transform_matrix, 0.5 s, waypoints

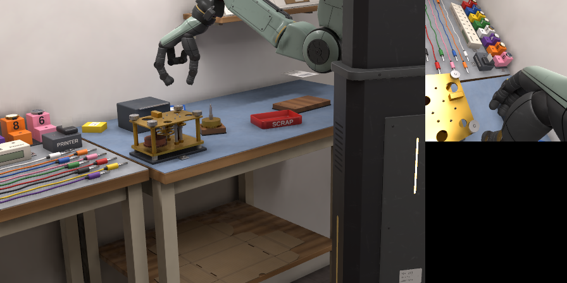R 423 376 178, 0 -1 -100, 40 92 -1, 38, tips 19 28 149, 30 85 150, 8 85 149, -13 48 80. Base. Camera -1268 537 510, 95 -14 -29, -15 -99 -4
matrix: -0.918 0.398 0.001 0.423 0.398 0.917 -0.013 0.376 -0.006 -0.011 -1.000 0.178; gripper: 0.038; thumb: 0.019 0.028 0.149; index: 0.030 0.085 0.150; middle: 0.008 0.085 0.149; ring: -0.013 0.048 0.080
base: 0.000 0.000 0.000

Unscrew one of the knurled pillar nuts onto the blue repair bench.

matrix: -0.920 0.392 0.001 0.421 0.392 0.920 -0.002 0.401 -0.001 -0.001 -1.000 0.178; thumb: 0.020 0.027 0.149; middle: 0.008 0.085 0.150
